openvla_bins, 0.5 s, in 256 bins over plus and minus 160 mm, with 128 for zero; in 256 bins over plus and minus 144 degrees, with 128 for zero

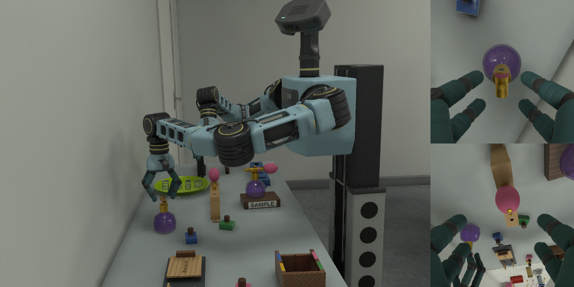R -20 40 1469, 3 97 -24, 98 -8 -20, 76, tips 19 -46 131, 19 46 131, -19 47 131, -19 -47 131. L -164 158 1289, 4 98 21, -95 10 -31, 39, tips 18 28 131, 19 -28 131, -19 -28 131, -19 28 131. Base. Camera 531, -4 -98 -21

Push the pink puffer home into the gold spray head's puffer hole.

135 142 127 129 124 129 173 128 128 128 128 128 128 128 128 128 128 128 128 128 128 128 128 128 128 89 128 128 128 128 128 128 128 128 128 128 128 128 128 128 128
